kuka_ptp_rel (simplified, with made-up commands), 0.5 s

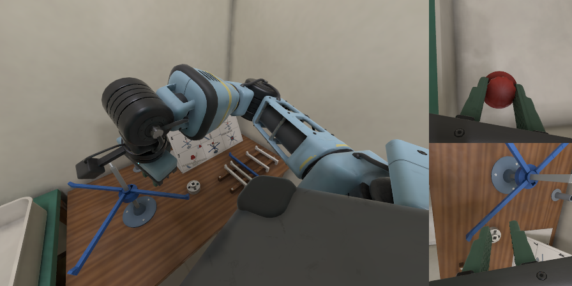R joints 124 39 -77 127 -97 101 -11, 445 -141 1014, 34 -1 -94, 94 12 33, 26. L joints 123 74 -93 101 -89 66 0, 554 417 936, 38 -18 -91, -45 -89 -1, 34. Torso joints 383. Base. Head -50 38. Camera 179 -66 1298, 51 -60 -61, -76 -65 0

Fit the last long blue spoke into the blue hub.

R: PTP_REL {A1 -8.24, A2 24.05, A3 1.11, A4 11.42, A5 -2.70, A6 -1.47, A7 18.14}
L: PTP_REL {A1 0.02, A2 0.06, A3 0.01, A4 0.03, A5 0.02, A6 0.00, A7 -0.03}
L: GRIP(21.9)
